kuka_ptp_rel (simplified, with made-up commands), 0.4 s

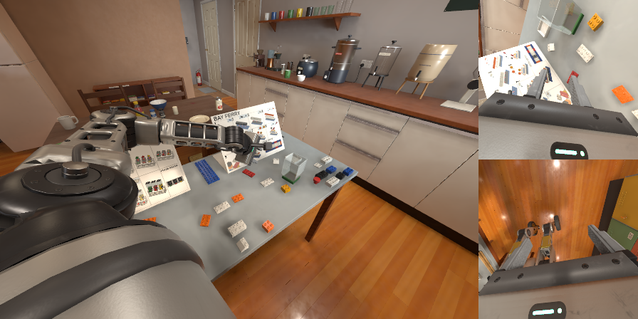R joints 103 79 -97 143 -84 91 -116, 270 -261 260, 0 0 -100, 0 -100 0, 110. L joints 61 75 -78 108 -141 48 -24, 527 384 190, 70 9 -71, -69 -19 -70, 44. Torso joints 473. Base. Head 45 38. Camera 101 61 579, 56 56 -61, 71 -71 0

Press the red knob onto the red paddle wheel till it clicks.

R: PTP_REL {A1 -0.04, A2 -0.29, A3 0.02, A4 -0.14, A5 0.00, A6 -0.04, A7 0.15}
L: PTP_REL {A1 -0.05, A2 0.14, A3 0.00, A4 0.04, A5 0.03, A6 -0.10, A7 -0.03}
SET_base({forward 0.0, left 0.0, turn_left -7.43})
